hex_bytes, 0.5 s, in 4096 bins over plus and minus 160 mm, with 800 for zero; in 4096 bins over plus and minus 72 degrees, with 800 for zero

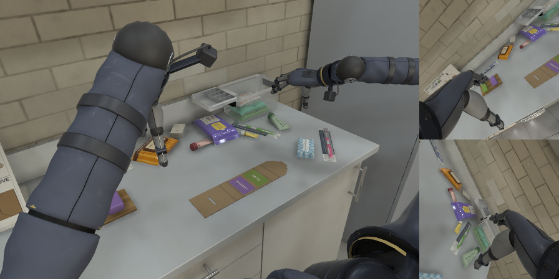R 247 407 910, -17 85 50, -85 -38 36, 96, tips 15 -12 123, 21 106 124, 4 106 125, -13 107 122, -28 104 102. L -129 284 455, 0 100 0, 53 0 -85, 96, tips 15 12 123, 21 -106 124, 4 -106 125, -13 -107 122, -28 -104 102. Base. Camera 600, -3 52 85, 100 6 0

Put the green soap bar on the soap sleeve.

8FB4209B0A14987A13000800800800800800800800800800800800800800800800800800800800800800000800800800800800800800800800800800800800800800800800800
